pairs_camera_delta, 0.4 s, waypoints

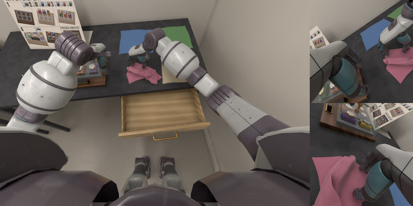R -114 -259 839, 0 40 92, -92 -37 16, 59, tips 21 18 153, 30 97 155, 6 98 154. L -258 -199 666, 1 40 92, 13 91 -40, 54, tips 21 -21 153, 30 -96 154, 6 -95 155. Base. Head 0 66. Camera 1522, 0 -41 -91

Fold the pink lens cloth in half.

R: position x=-1 y=+1 z=+3 grip=+1 thumb thumb_x=+0 thumb_y=-1 thumb_z=+0 index index_x=-1 index_y=+1 index_z=+0 middle middle_x=+0 middle_y=+0 middle_z=+0 | L: position x=+0 y=+0 z=+0 grip=+1 thumb thumb_x=+0 thumb_y=+0 thumb_z=+0 index index_x=+0 index_y=+0 index_z=+0 middle middle_x=+0 middle_y=+0 middle_z=+0 | head pan=-0.2 tilt=+0.0
